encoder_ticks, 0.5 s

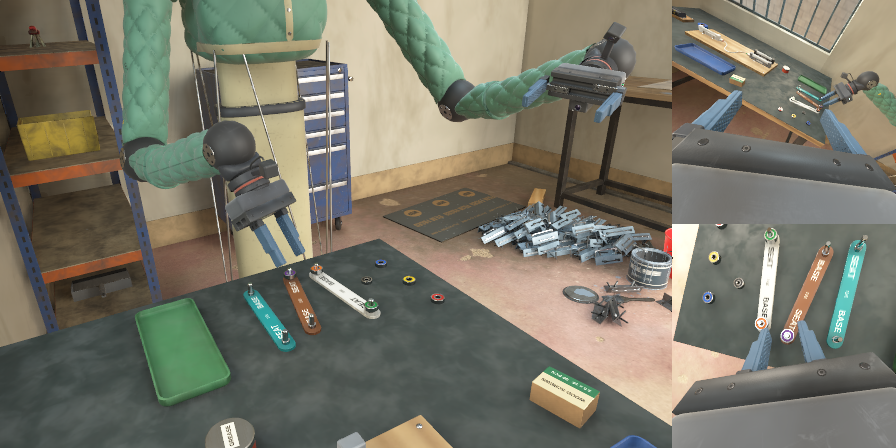R joints 8 12 -19 105 -157 75 -13, 731 -99 54, 46 33 -83, 58 -81 0, 38. L joints 13 30 6 96 96 -71 124, 790 376 269, 46 -85 -25, -86 -50 11, 110. Torso joints 878. Camera 1472 -227 433, -88 26 -40, 30 95 -4
2138,2190,1830,3247,256,2896,1905,38,2192,2390,2111,3140,3139,1236,3463,110,878

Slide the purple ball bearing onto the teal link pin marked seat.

2129,2185,1829,3217,252,2861,1891,38,2192,2390,2111,3140,3139,1236,3463,110,878
